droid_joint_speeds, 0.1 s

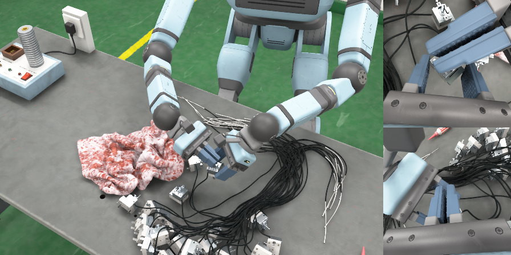R joints 52 13 -35 63 -96 53 -42, 814 -68 131, 39 84 -38, 86 -48 -16, 5. L joints 58 -1 -43 54 -122 64 -27, 797 -56 87, 30 -62 -72, -87 -49 6, 53. Torso joints 194. Camera 1585 116 1041, -68 -21 -70, -26 97 -4

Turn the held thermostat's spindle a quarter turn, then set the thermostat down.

[-0.05, 0.06, -0.08, 0.20, -0.34, -0.24, 0.46, 1.00, -0.01, 0.01, -0.04, 0.06, -0.12, -0.02, 0.16, 0.54, 0.000]
